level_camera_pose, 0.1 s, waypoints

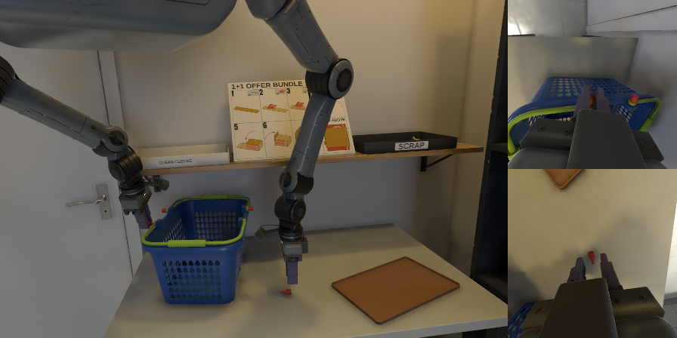R 87 509 786, 0 100 0, -1 0 -100, 30. L -355 358 874, 2 94 34, 6 -34 94, 13. Base. Camera 1372, -1 23 97, 100 5 0
R522627447500600500499500400030 L411589469502594534506466594013 B500500500

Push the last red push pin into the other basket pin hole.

R522633447 L411589469502594534505466594000
